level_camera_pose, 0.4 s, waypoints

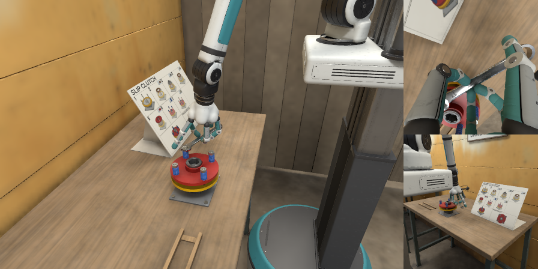R -21 475 771, -11 99 10, 75 15 -64, 14, tips 0 -15 133, 90 -29 145, 9 12 133, -7 12 132, -100 -33 140. Base. Camera 591, -2 51 86, 100 4 0
R495619443489599510575515436014t500500500i500500500m500500500r500500500l500500500 B500500500

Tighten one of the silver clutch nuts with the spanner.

R497619441490599512567515427000t500518483i499500500m492484486r507485487l504501503
